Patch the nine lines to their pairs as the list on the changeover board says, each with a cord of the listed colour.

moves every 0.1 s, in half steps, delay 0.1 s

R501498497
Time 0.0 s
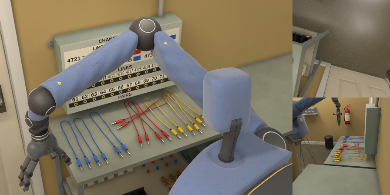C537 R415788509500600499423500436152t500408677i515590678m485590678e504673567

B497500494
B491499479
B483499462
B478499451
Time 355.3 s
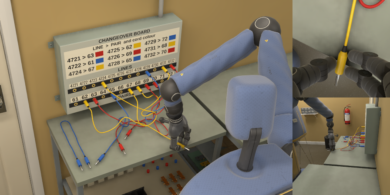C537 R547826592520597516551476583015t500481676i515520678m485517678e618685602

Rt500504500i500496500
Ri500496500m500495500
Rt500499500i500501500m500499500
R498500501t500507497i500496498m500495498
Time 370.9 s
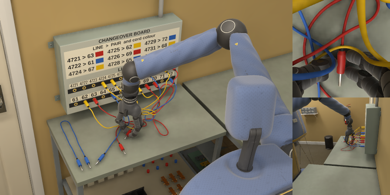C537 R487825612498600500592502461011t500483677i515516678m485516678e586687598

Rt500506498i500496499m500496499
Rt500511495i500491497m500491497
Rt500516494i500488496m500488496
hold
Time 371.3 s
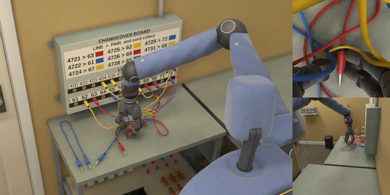C537 R487825612498600500592502461008t500484676i515515677m485515678e586687598

hold
hold
R497500488500498500500t500515494i500488496m500488496
R491492478500494500500t500515493
R485484463500488500500m500488495
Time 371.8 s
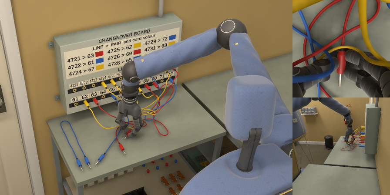C537 R487825611498600500592502462007t500485676i515515678m485515678e585686597

R482476454499480498500t500516493
R482476449499476498500
R482480449499472498500
R484486450499462498500
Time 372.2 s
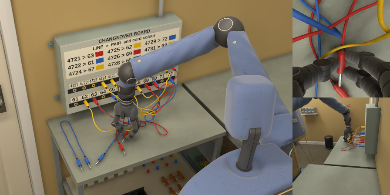C537 R483821601499600499597501477007t500485676i515515678m485515678e581682594

R485492452499454498500e470478480
R489498451499450498500
R490498454500452500500
R493502466500464500500
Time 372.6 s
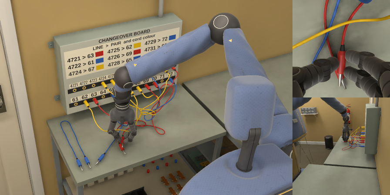C537 R480820591500600499599500512007t500485676i515515678m485515678e575677590

R496510480500478500500t500512495i500490496m500491496
R498508490t500504499i500497499m500497499
Rt500499500i500501500m500501500
Rt500498500i500502500m500502500
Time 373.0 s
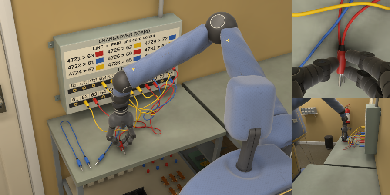C537 R479821587500600500596500526009t500485676i515516678m485515678e574676589

Rt500497500i500503500m500503500
hold
Ri500502500
hold
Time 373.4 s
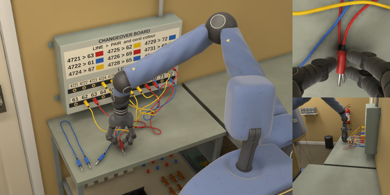C537 R479821587500600499597500526015t500481677i515519678m485518678e574677589

R499498498497498499500
R498502501492494497500
R498506505488492496500
hold
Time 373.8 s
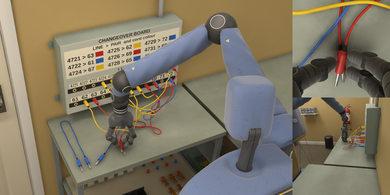C537 R479822588502600495596500529016t500481677i515520678m485519678e573678590

R498498501497498499500t500504500i500495500m500496500
Rt500505500m500495500
Rt500501500i500499500
Rt500501499i500498499m500499500
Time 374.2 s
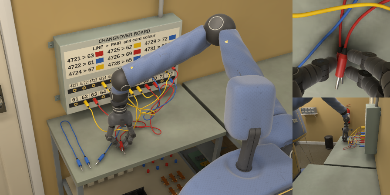C537 R479822588503600492595500531012t500483677i515518679m485516678e573679590

Rt500507497i500493497m500496498
Rt500514494i500489496m500492496
Rt500518492i500486495m500488495
Rt500517493
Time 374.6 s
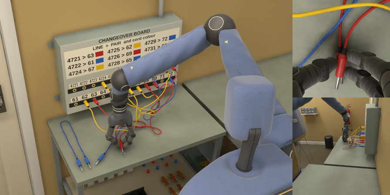C537 R479822588503600493595500531010t500484676i515517678m485515678e573679590

hold
hold
R501486497501502502500t500519491i500484493m500486494
R501470497503508501500t500520491i500483493m500485494
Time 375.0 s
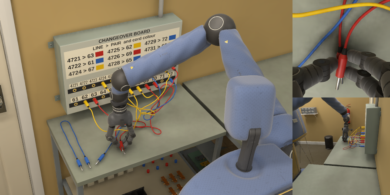C537 R479821588502600493595500530009t500485676i515517678m485515677e574678590

R506446500504522500500
R509432501504534500500
R517432504502548499500e539476502
R523438510502560499500e545482506
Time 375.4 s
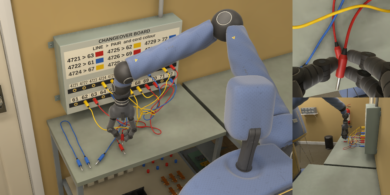C537 R482808589500600495600500504008t500485676i515517678m485515677e581672590

R524448512502562499500e548492511
R525452514502562499500e544498513
R523454515502564499500e539500510
R521456515502564499500e535500507
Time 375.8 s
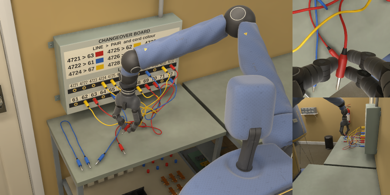C537 R487798593498600497590501457008t500485676i515517678m485515677e592670592

R516458519499564498500e531502507
R514458525499564498500e526502507
R513460527502564499500e522502506
R510460526502564499500e519504505
